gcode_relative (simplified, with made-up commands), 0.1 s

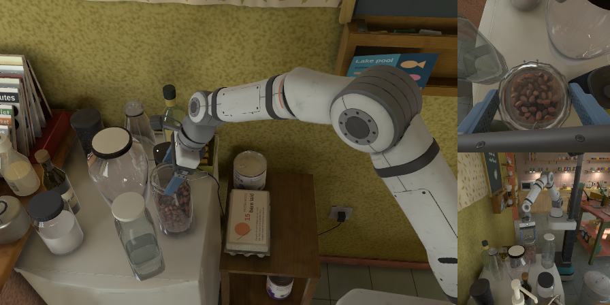R 354 622 1060, -15 46 -88, 95 31 0, 86. Camera -228 373 1803, 67 12 -73, 16 -99 -1

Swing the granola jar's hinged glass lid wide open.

G91 G1 X0.0 Y0.0 Z0.0 A0.0 B0.0 C0.0 S83.1
